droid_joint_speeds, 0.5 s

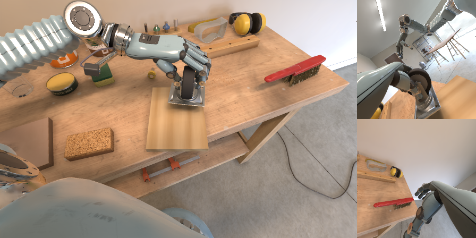R joints 75 73 -25 123 -113 97 -122, 532 -188 248, 0 0 -100, 100 0 0, 108, tips 16 23 126, 25 155 127, 7 155 127, -11 156 122, -28 156 103. L joints 19 78 -6 123 125 -46 -47, 424 128 108, 10 -29 -95, -29 91 -31, 33, tips 16 -65 127, 25 -114 128, 6 -115 127, -11 -112 122, -27 -109 106. Torso joints 328. Camera 133 28 393, 52 22 -82, 39 -92 0

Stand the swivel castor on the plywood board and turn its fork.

[-0.01, 0.00, 0.00, 0.00, 0.00, 0.00, 0.00, 0.00, 0.000, 0.000, 0.000, 0.000, 0.000, 0.000, 0.000, 0.000, 0.000, 0.000, 0.000, 0.000, 0.000, 0.000, 0.000, -0.42, -0.09, 0.20, 0.05, 0.12, -0.19, -0.41, 0.83, 0.000, 0.000, 0.000, 0.000, 0.000, 0.000, 0.000, 0.000, 0.000, 0.000, 0.000, 0.000, 0.000, 0.000, 0.000, 0.001]
